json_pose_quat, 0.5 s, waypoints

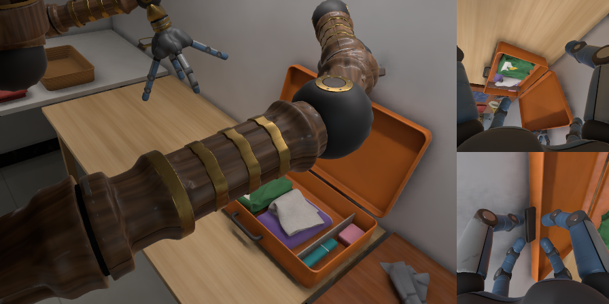R 909 286 410, 61 22 -76, -74 48 -46, 51, tips 0 -35 179, 35 0 179, 0 35 179, -35 0 179. L 499 569 317, 38 -18 -91, -5 98 -22, 150, tips 0 85 179, 146 0 158, 0 -85 179, -146 0 157. Base. Camera 248 -458 850, 30 73 -61, 94 -32 8
{"right": {"position": [0.909, 0.286, 0.410], "rotation": [0.341, -0.504, 0.790, -0.076], "gripper": 0.051, "thumb": [0.000, -0.035, 0.179], "index": [0.035, 0.000, 0.179], "middle": [0.000, 0.035, 0.179], "ring": [-0.035, 0.000, 0.179]}, "left": {"position": [0.499, 0.569, 0.317], "rotation": [0.192, -0.045, 0.975, -0.102], "gripper": 0.150, "thumb": [0.000, 0.085, 0.179], "index": [0.146, 0.000, 0.158], "middle": [0.000, -0.085, 0.179], "ring": [-0.146, 0.000, 0.157]}, "base": [0.000, 0.000, 0.000]}

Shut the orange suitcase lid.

{"right": {"position": [0.911, 0.287, 0.403], "index": [0.036, 0.000, 0.179], "middle": [0.000, 0.036, 0.179]}, "left": {"ring": [-0.145, 0.000, 0.157]}}
